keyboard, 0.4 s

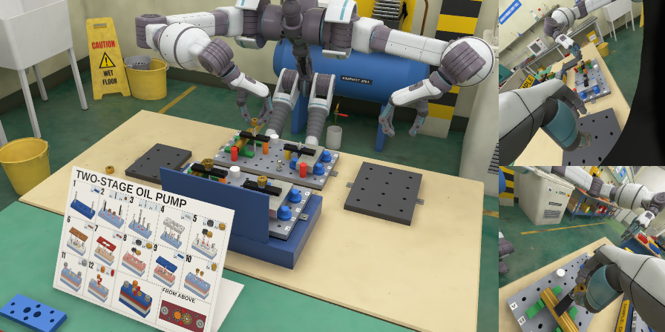R 13 730 1385, 0 100 1, 100 0 -1, 16, tips 21 39 153, 34 75 154, 8 75 154. L 443 681 1218, 1 100 1, 98 -1 -18, 40, tips 21 -28 153, 33 -88 155, 9 -88 155. Base. Camera 877, 0 55 83, 100 1 0

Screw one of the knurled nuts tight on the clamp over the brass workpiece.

R> f5 x15
